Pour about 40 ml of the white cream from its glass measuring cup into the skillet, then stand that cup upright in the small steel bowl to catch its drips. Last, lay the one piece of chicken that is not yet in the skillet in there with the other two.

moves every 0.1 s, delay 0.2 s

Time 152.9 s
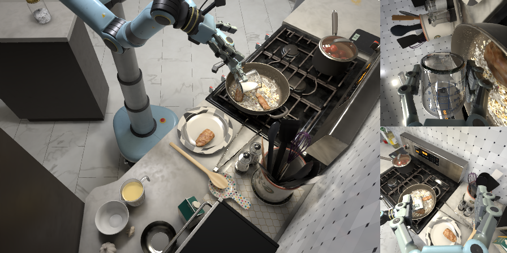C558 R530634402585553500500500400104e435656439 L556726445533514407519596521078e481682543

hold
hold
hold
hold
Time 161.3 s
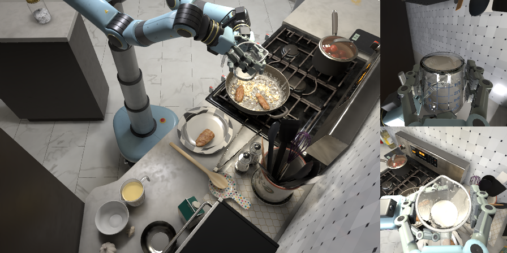C558 R544643401585553499499500400088e439653441 L539653399500501400600500500078e485666513

hold
hold
hold
hold
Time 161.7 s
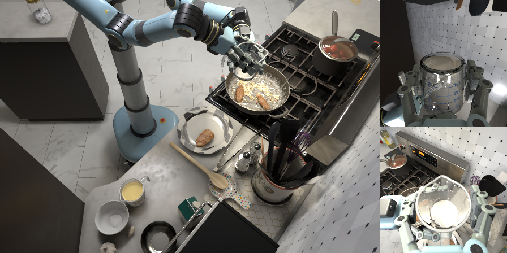C558 R544643401585553499499500400088e439653441 L539653399500500400600500500078e485666513

hold
hold
hold
hold
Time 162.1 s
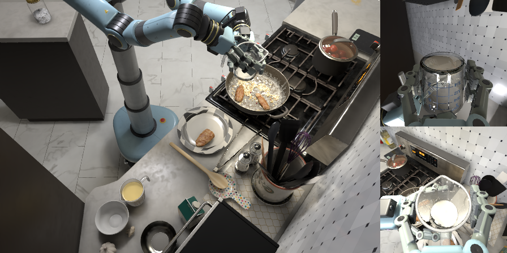C558 R544643401585553499499500400088e439653441 L539653399500500400600500500078e485666513

hold
hold
hold
hold
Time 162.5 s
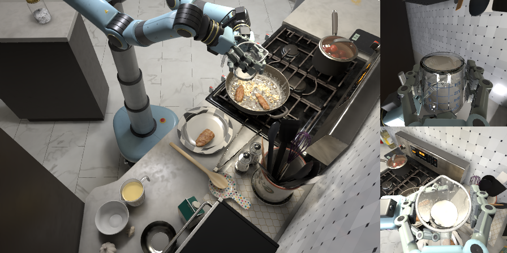C558 R544643401585553499499500400088e439653441 L539653399500500400600500500078e485666513

hold
hold
hold
hold
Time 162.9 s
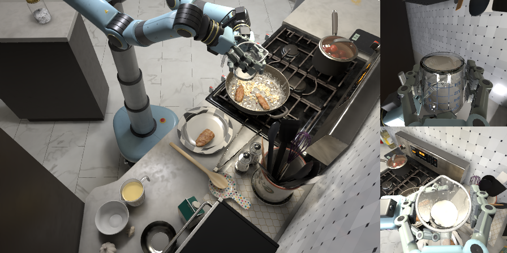C558 R544643401585553499499500400088e439653441 L539653399500500400600500500078e485666513

hold
hold
hold
hold
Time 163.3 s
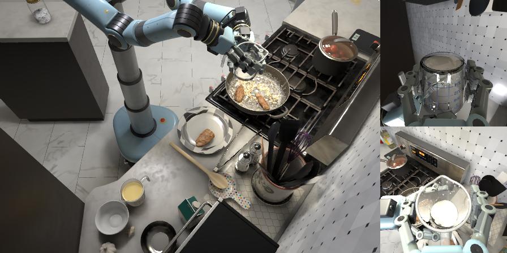C558 R544643401585553499499500400088e439653441 L539653399500500400600500500078e485666513

hold
hold
hold
hold
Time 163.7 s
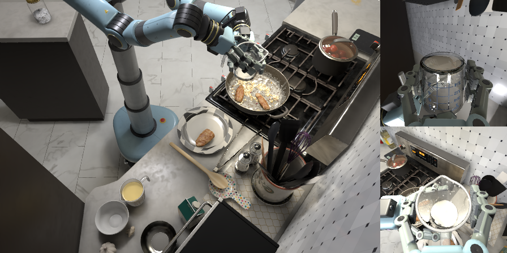C558 R544643401585553499499500400088e439653441 L539653399500500400600500500078e485666513

hold
hold
hold
hold
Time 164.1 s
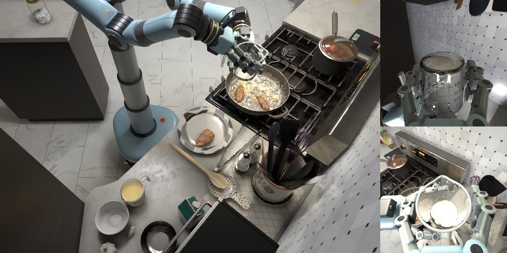C558 R544643401585553499499500400088e439653441 L539653399500500400600500500078e485666513

R499499501500499500500
hold
hold
hold
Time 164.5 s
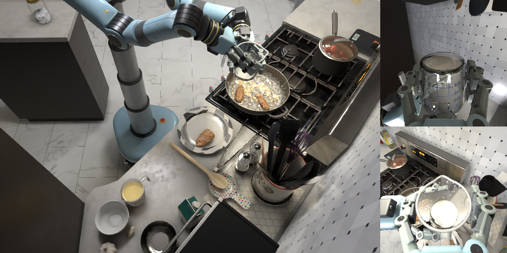C558 R544643401585553499499500400088e439653441 L539653399500500400600500500078e485667513

hold
hold
hold
hold
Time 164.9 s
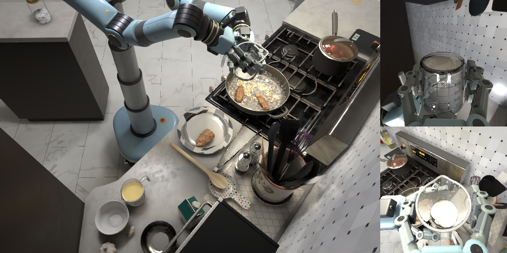C558 R544643401585553499499500400088e439653441 L539653399500500400600500500078e485667513

hold
hold
hold
hold
